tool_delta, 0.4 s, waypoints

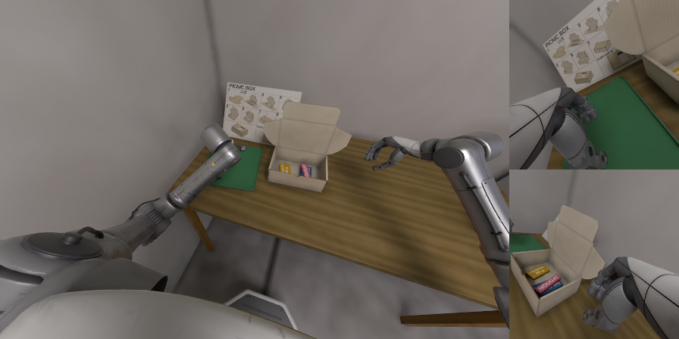R 429 438 438, -28 95 12, -16 -17 97, 26, tips 15 29 134, 25 71 136, 6 72 136, -11 73 131. L -106 538 548, 0 100 0, -3 0 -100, 59, tips 12 -13 134, 25 -88 135, 7 -88 135, -12 -89 131. Base. Head 17 47. Camera 1440, 0 74 68, 100 0 0

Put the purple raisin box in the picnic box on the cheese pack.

R500500500t500501499i500500500m500501499r500500500 L415517528500499450501t500500500i500500500m500500500r500500500 B500500500 E500500
